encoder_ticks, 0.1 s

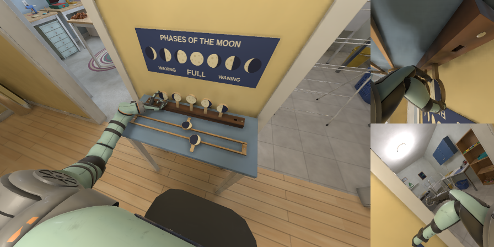R joints 9 130 27 134 -154 61 -6, 483 -224 1317, 80 59 -5, 59 -81 -3, 81, tips 13 -10 103, 18 89 104, 3 90 105. L joints 17 35 7 79 -85 63 -59, 578 338 891, 86 -35 37, 0 72 69, 33, tips 12 -8 104, 13 -70 106, 6 -37 53. Torso joints 232. Base. Head 20 46. Camera 138 27 1347, 54 23 -81, 34 -94 -5
2147,3529,2360,3568,298,2745,1979,81,13,-10,103,18,89,104,3,90,105,2240,2452,2129,2951,1084,2766,1376,33,12,-8,104,13,-70,106,6,-37,53,232,0,0,2048,2274,2577

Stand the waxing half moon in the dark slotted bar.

2147,3529,2360,3568,298,2745,1979,81,13,-10,103,18,89,104,3,90,105,2240,2449,2127,2943,1085,2767,1365,18,11,-20,103,14,-58,104,6,-37,53,232,0,0,2048,2274,2577
